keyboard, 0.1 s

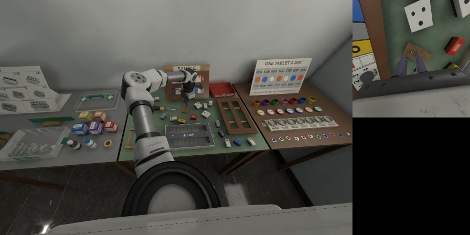R 75 604 593, -1 100 0, 40 0 -92, 22. Base. Head -4 53. Camera 650, 0 79 61, 100 0 0

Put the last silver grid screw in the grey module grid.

> f3
